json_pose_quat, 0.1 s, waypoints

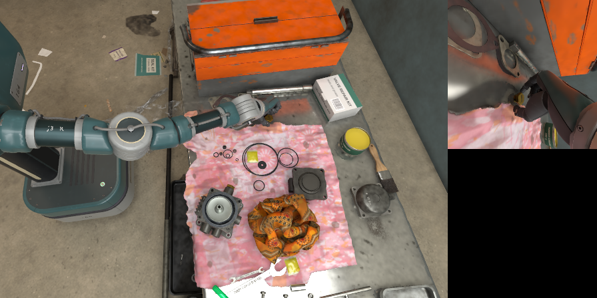R 803 -41 17, 43 -19 -88, 44 90 2, 21, tips 15 22 124, 16 72 126, 6 43 74, -10 41 66, -22 39 60. Camera 553 -514 862, 8 40 -91, 99 -15 2
{"arm": {"position": [0.803, -0.041, 0.017], "rotation": [0.239, 0.221, 0.944, -0.046], "gripper": 0.021, "thumb": [0.015, 0.022, 0.124], "index": [0.016, 0.072, 0.126], "middle": [0.006, 0.043, 0.074], "ring": [-0.010, 0.041, 0.066], "little": [-0.022, 0.039, 0.060]}}

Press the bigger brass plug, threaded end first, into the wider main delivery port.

{"arm": {"position": [0.803, -0.041, 0.018], "gripper": 0.014, "thumb": [0.015, 0.026, 0.125], "index": [0.016, 0.067, 0.125], "middle": [0.006, 0.043, 0.075]}}
